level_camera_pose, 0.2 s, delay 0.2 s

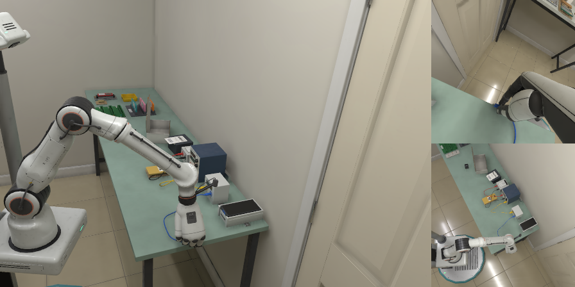R -4 935 1039, -5 90 43, 28 42 -86, 0, tips 23 65 176, 24 86 179, 9 64 89, -14 61 80, -31 59 73. Base. Camera 962, 4 44 90, 100 -9 0
R499734510495590543528542414000t500500500i500500500m500500500r500500500l500500500 B500500500

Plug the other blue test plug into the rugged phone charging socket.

R499735510t504540480i505460481l501500500
